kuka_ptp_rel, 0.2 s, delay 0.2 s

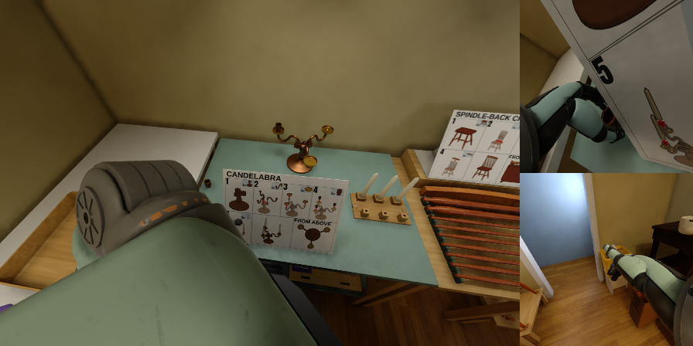R joints -28 44 44 99 55 -54 89, 277 -708 337, 74 6 -67, 8 -100 0, 0, tips 54 81 67, 19 68 88, 4 70 94. L joints -39 13 5 106 -1 -75 110, 101 454 37, 0 0 -100, -7 -100 0, 45, tips 13 -11 105, 20 -68 106, 6 -68 105. Torso joints 418. Base. Head 54 50. Camera 36 61 786, 37 52 -77, 81 -59 0

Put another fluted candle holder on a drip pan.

L: PTP_REL {A1 0.01, A2 0.00, A3 0.00, A4 -0.09, A5 -0.05, A6 0.09, A7 0.01}
L: GRIP(35.6)
L: SET_thumb({thumb_x -0.2, thumb_y -5.0, thumb_z 0.1})
L: SET_index({index_x 0.0, index_y 5.2, index_z 0.0})
L: SET_middle({middle_x 0.0, middle_y 4.7, middle_z -0.2})
